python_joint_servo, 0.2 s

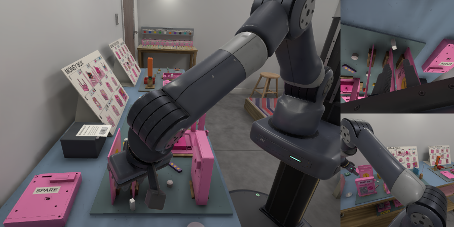R joints -7 63 49 -28 73 -77, 674 -23 106, 3 -45 -89, 100 7 -1, 26. Torso joints 506. Base. Camera 797 305 443, -49 -75 -44, -84 53 4
arm.servo_j([-0.127, 1.091, 0.850, -0.496, 1.271, -1.349])
arm.gripper.move(0.026)
torso.move(0.506)
base.move(0.000, 0.000, 0.000)

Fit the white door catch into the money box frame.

arm.servo_j([-0.127, 1.112, 0.858, -0.498, 1.244, -1.336])
